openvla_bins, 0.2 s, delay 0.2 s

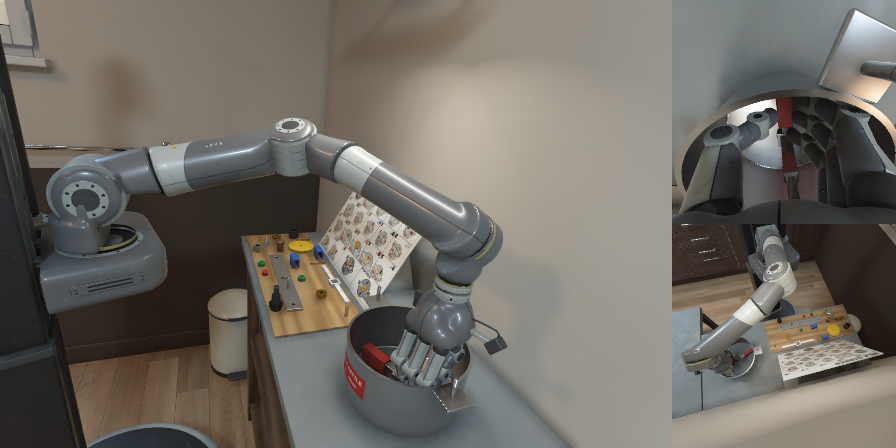R 163 280 634, -13 95 30, -82 7 -57, 16, tips 0 -19 176, 30 18 177, 0 20 178, -30 14 176. Camera 525, 9 -93 -36

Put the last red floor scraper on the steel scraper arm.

128 129 128 128 128 128 3 128 123 130 128 130 129 128 134 130 128 128 128
